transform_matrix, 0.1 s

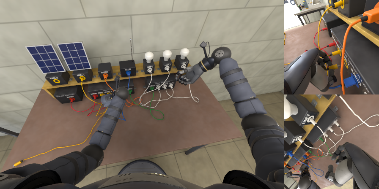R 565 -181 231, -17 95 -26, 28 -20 -94, 7, tips 18 31 106, 18 63 108, 6 44 74, -10 41 66, -21 39 59. L 556 227 26, 42 8 -91, 18 -98 0, 0, tips 17 -36 105, 19 -57 108, 6 -45 63, -10 -43 56, -22 -42 51. Base. Head 0 53. Camera 125 0 657, 61 0 -80, 0 -100 0
right matrix: 0.945 0.277 -0.173 0.565 0.234 -0.203 0.951 -0.181 0.228 -0.939 -0.257 0.231; gripper: 0.007; thumb: 0.018 0.031 0.106; index: 0.018 0.063 0.108; middle: 0.006 0.044 0.074; ring: -0.010 0.041 0.066; little: -0.021 0.039 0.059
left matrix: 0.892 0.181 0.415 0.556 0.163 -0.983 0.080 0.227 0.423 -0.004 -0.906 0.026; gripper: 0.000; thumb: 0.017 -0.036 0.105; index: 0.019 -0.057 0.108; middle: 0.006 -0.045 0.063; ring: -0.010 -0.043 0.056; little: -0.022 -0.042 0.051
base: 0.000 0.000 0.000
head: 0.000 0.920

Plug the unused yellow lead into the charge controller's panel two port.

right middle: 0.006 0.044 0.075
left matrix: 0.892 0.190 0.410 0.557 0.181 -0.982 0.060 0.227 0.414 0.021 -0.910 0.026; thumb: 0.020 -0.056 0.092; index: 0.023 -0.036 0.094; little: -0.021 -0.042 0.051
